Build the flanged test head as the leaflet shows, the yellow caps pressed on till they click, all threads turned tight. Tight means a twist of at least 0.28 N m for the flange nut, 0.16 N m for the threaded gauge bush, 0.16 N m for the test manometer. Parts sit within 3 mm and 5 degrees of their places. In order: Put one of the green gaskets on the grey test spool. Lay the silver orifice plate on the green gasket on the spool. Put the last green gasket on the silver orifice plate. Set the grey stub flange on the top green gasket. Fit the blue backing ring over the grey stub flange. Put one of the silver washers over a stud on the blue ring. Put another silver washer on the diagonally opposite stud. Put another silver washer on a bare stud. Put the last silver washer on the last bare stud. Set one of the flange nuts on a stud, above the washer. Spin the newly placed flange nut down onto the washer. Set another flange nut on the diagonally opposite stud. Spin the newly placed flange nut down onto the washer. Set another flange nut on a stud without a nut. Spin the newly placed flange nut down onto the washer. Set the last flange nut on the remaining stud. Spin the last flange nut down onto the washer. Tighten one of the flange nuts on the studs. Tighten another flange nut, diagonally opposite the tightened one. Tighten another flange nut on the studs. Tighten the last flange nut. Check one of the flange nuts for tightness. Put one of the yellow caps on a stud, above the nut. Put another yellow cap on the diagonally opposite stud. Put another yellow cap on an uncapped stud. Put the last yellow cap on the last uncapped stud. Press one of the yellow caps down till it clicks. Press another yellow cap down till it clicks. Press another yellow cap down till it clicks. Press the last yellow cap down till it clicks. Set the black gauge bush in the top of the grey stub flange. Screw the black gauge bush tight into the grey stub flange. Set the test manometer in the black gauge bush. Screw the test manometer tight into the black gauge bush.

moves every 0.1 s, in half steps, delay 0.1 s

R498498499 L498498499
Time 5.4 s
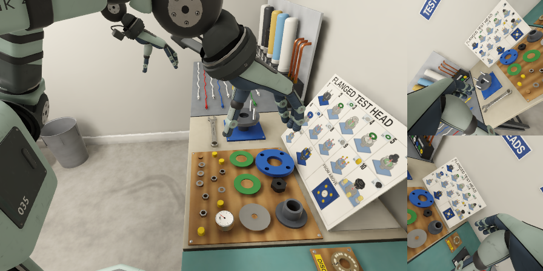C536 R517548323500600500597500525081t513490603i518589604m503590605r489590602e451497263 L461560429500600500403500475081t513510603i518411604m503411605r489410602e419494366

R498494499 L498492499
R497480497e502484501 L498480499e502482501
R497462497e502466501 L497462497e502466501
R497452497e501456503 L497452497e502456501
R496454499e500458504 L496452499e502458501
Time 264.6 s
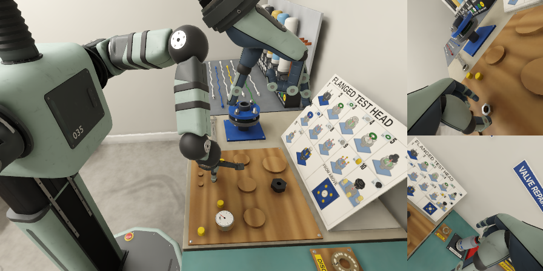C536 R519536320499600500599501488061t513489603i513589604m505537562r491534556e443487282 L499637382500600500501500400021t512484605i512438605m506463562r492467555e488536383

L497514501
hold
L499500502
Lt500497500i500502500
Lt500494500i500505500
hold
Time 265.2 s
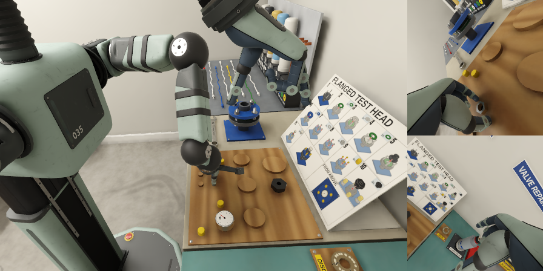C536 R519536320499600500599501488061t513489603i513589604m505537562r491534556e443487282 L499640382500600500501500400019t512482605i512439605m506463562r492467555e488537383

Lt500494500i500506500
Lt500495500i500506500
Lt501495500i501506500
Lt501495500i501507500
Lt500495500i501507500
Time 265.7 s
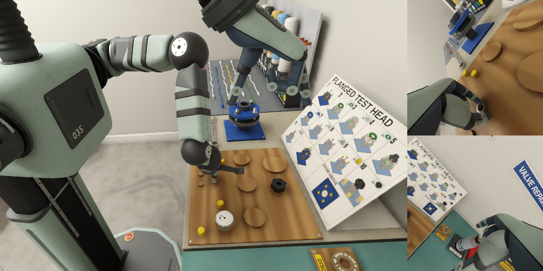C536 R519536320499600500599501488061t513489603i513589604m505537562r491534556e443487282 L499640382500600500501500400008t513475605i513445606m506463562r492467555e488537383

Lt500498499i500503499
Lt500493498i501508498r500500499
Lt501488496i502513495m500500497r500500498
Lt502485495i503516494
Lr500500497
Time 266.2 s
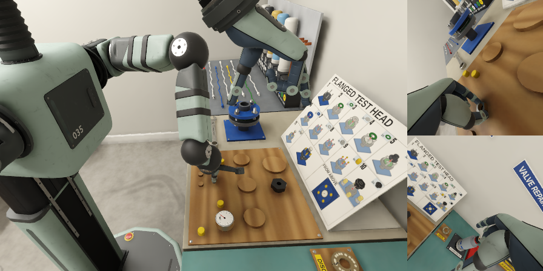C536 R519536320499600500599501488061t513489603i513589604m505537562r491534556e443487282 L499640382500600500501500400006t513474604i513448605m506463560r492466554e488537383

Lt502485495m500500497
Lt501485495i502515495r500500498
Lm500500497r500500498
hold
Lm500500498r500500498
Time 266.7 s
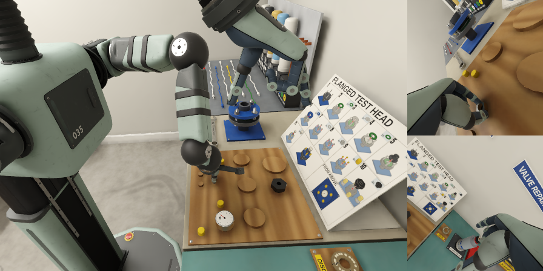C536 R519536320499600500599501488061t513489603i513589604m505537562r491534556e443487282 L499640382500600500501500400006t513474604i513448605m506463556r492466551e488537383

L497496501
L499490504m500500498r500499498
L501474507
L504456512
L520442532m500499498r500499499e499448525
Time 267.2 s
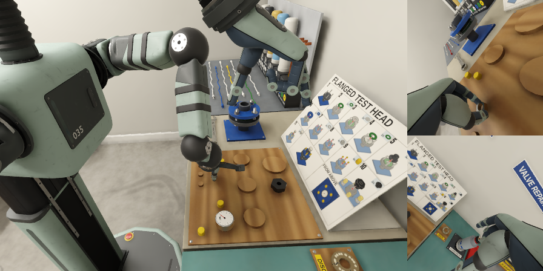C536 R519536320499600500599501488061t513489603i513589604m505537562r491534556e443487282 L500635383500600500501500400006t513474604i513447605m506463554r492465548e488533385

L534434555500498500500e496432537
L545432572
L551436578500498500500
L553442582500498500500r499499499
L555446582500498500500
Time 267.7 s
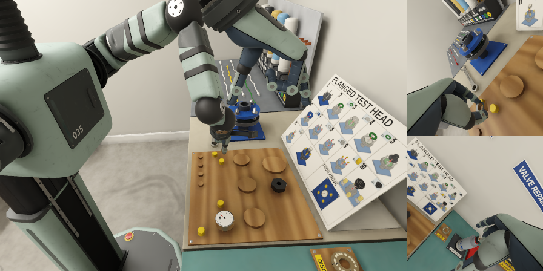C536 R519536320499600500599501488061t513489603i513589604m505537562r491534556e443487282 L512618401500600500502500400006t513474604i513447605m506462553r492465547e487517398

L557450583500498500500
L556454585501498498500
L558456588501498498500
L559460588
L559466588500498500500
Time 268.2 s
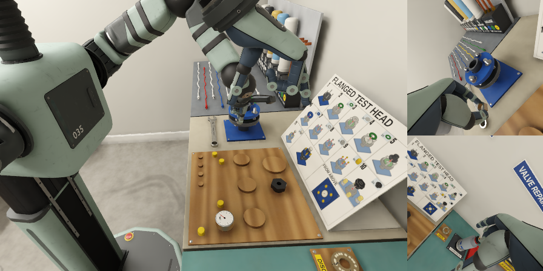C536 R519536320499600500599501488061t513489603i513589604m505537562r491534556e443487282 L528606424500600500504500400006t513474604i513447605m506462553r491464547e485511410

L559472588
L558486586501498498500
L554502580501498498500
L536518555
L519526529
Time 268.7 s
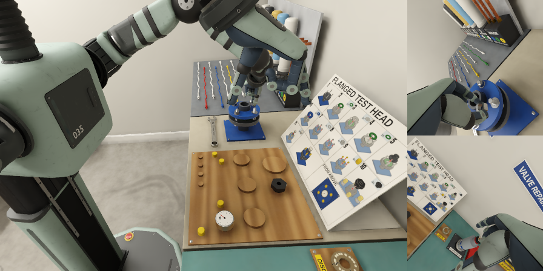C536 R519536321499600500599501488061t513489603i513589604m505537562r491534556e443487282 L542605445500600500506500400006t513474604i513447605m506462553r491464547e488518416

L504518510
L499506502
hold
hold
hold
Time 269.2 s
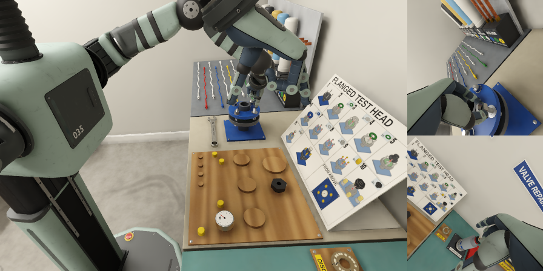C536 R519536321499600500599501488061t513489603i513589604m505537562r491534556e443487282 L543607447500600500506500400006t513474604i513447605m506462553r491464547e489520416

hold
L496498499
L495498496
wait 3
L497502501500498500500
L497504501
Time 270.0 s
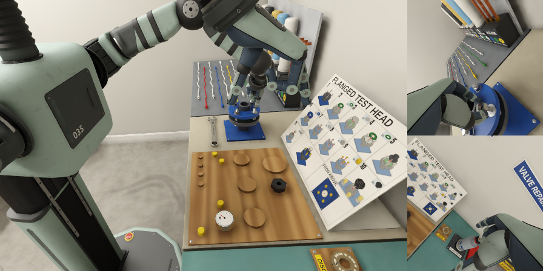C536 R519536321499600500599501488061t513489603i513589604m505537562r491534556e443487282 L543607446500600500506500400006t513474604i513447605m506462553r491464547e490520416

L497506501
L499504502
L497504501
hold
L496502500
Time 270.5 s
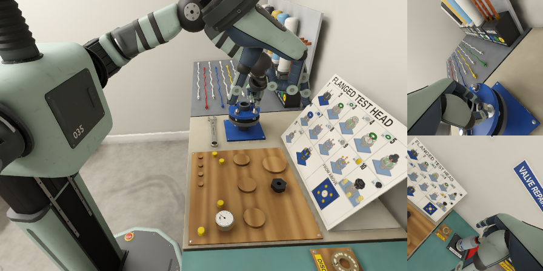C536 R519536321499600500599501488061t513489603i513589604m505537562r491534556e443487282 L543609447500600500507500400006t513474604i513447605m506462553r491464547e490521416

L495500502
L495500502
L496500500
hold
L497500501
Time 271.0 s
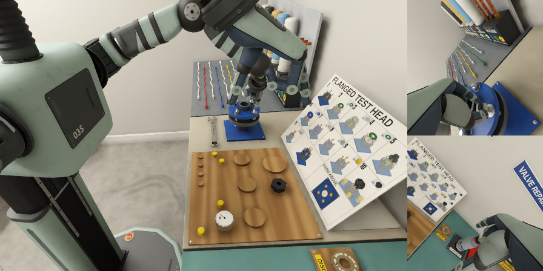C536 R519536321499600500599501488061t513489603i513589604m505537562r491534556e443487282 L543610447500600500507500400006t513474604i513447605m506462553r491464547e490521417

L497500501
hold
L496502500
L497504501
L498502499
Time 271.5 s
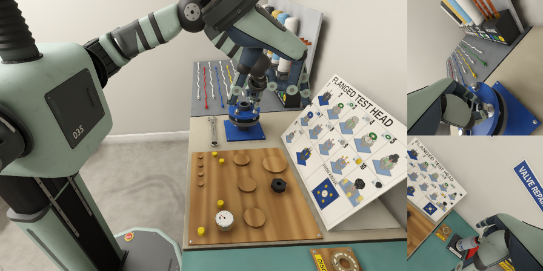C536 R519536320499600500599501488061t513489603i513589604m505537562r491534556e443487282 L543610447500600500507500400006t512474604i513448605m506462553r491464547e490522417

L498502499
hold
hold
hold
L498502499
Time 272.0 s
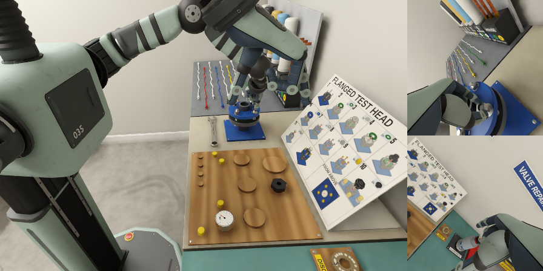C536 R519536321499600500599501488061t513489603i513589604m505537562r491534556e443487282 L543611447500600500507500400006t512474604i513448605m506462553r491464547e490522417

L498506499t503485496
L496508500
L496508500500508500500
L497504501500546500500
L497502501500588500500
